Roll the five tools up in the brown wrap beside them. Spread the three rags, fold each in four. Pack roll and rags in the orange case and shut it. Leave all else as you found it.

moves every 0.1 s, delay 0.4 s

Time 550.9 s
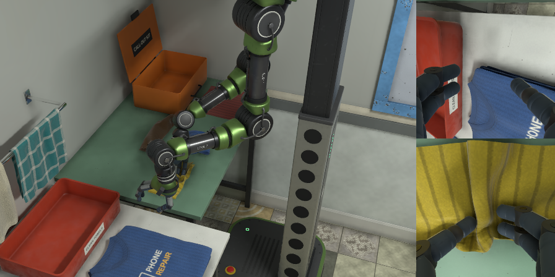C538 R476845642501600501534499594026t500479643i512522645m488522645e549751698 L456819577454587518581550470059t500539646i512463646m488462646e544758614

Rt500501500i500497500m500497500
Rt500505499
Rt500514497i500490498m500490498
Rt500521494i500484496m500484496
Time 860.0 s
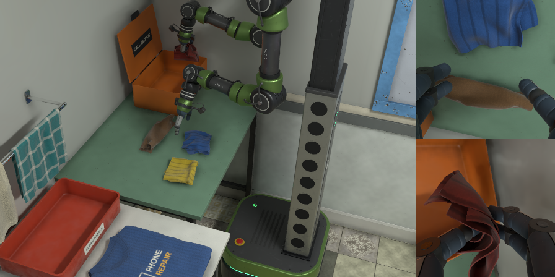C538 R481797821504582557539447575000t500492642i512509645m488510645e565753770 L478823699485597520466514407079t500549645i512452646m488453647e560758651

R502521501498500496500
R502519501498500497500
R502518501499500498500
R502516500499500498500
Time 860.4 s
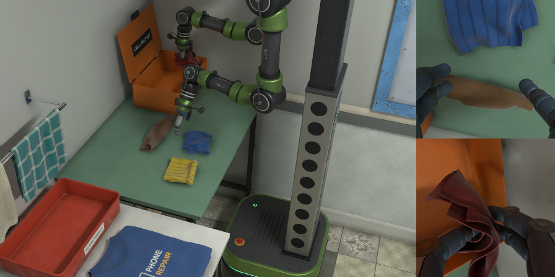C538 R480807822511583554534446577000t500492642i512509645m488510645e560751772 L478823699485597520466514407079t500549645i512452646m488453647e560758651

R502510500
R501504500
hold
hold
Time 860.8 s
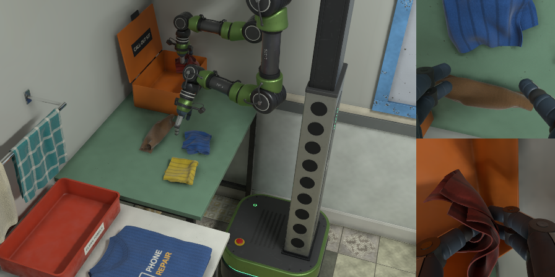C538 R481815823515584552532446578000t500492642i512509645m488510645e557750774 L478823699485597520466514407079t500549645i512452646m488453647e560758651

R501499499
hold
R501502501500503500500
R502506504500506499500
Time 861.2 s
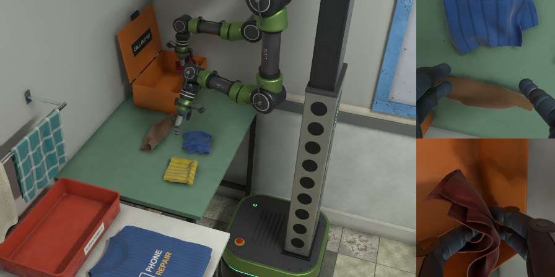C538 R481817823516584552531446578000t500492642i512509645m488510645e557749774 L478823699485597520466514407079t500549645i512452646m488453647e560758651

R502509505500509499500
R502510505500510499500
R502510504499509500500
R502509503499508500500
R501509501
R501510499500503499500
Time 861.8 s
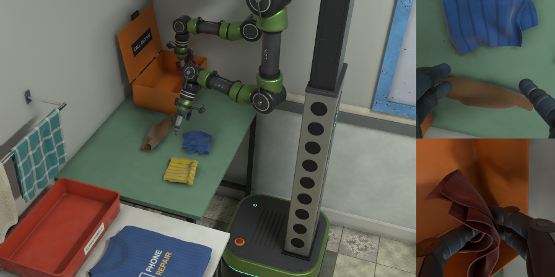C538 R481819824520584551535446576000t500492642i512509645m488510645e555748775 L478823699485597520466514407079t500549645i512452646m488453647e560758651

R500509496
R499508494500500499500
R497508490500498500500
R496508488500497500500
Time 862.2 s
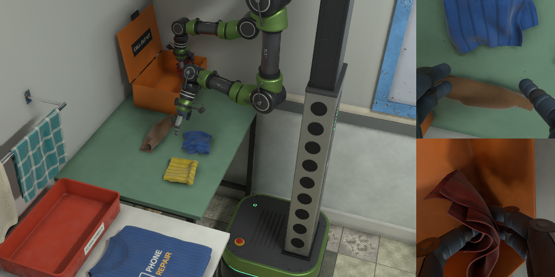C538 R482823825525584548542446573000t500492642i512509645m488510645e552747777 L478823699485597520466514407079t500549645i512452646m488453647e560758651

R497508486499497499500
R497507486499497499500
R496508486500497500500
R497508487500496500500
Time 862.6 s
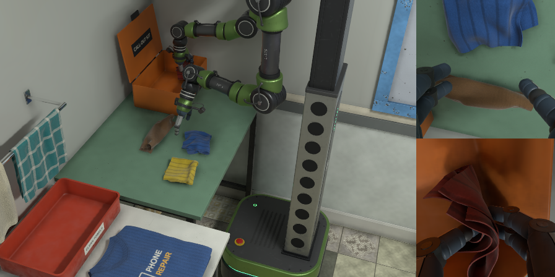C538 R481826823526584548542445573000t500492642i512509645m488510645e550746777 L478823699485597520466514407079t500549645i512452646m488453647e560758651

R497508488500496500500
R497508489500496500500
R497508489501496500500
R497508489501496500500
